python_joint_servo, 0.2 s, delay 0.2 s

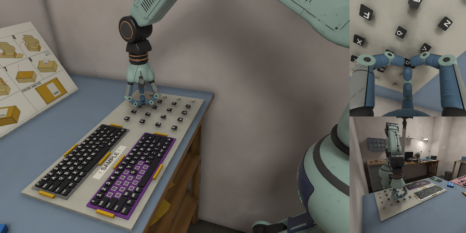R joints 15 44 80 3 47 -17, 551 -153 30, 0 0 -100, 100 1 0, 13, tips 0 -15 132, 12 6 133, -13 7 132. Torso joints 249. Base. Camera 180 513 435, 31 -80 -52, -94 -35 -2
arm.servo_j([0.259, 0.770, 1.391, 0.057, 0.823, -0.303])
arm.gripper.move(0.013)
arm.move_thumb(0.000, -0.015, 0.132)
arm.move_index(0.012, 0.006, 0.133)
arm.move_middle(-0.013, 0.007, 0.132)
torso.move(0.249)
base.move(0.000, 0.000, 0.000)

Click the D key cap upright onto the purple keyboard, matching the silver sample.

arm.servo_j([0.077, 0.646, 1.649, 0.025, 0.686, -0.109])
arm.gripper.move(0.000)
arm.move_thumb(0.000, -0.013, 0.131)
arm.move_index(0.006, 0.004, 0.129)
arm.move_middle(-0.008, 0.005, 0.128)
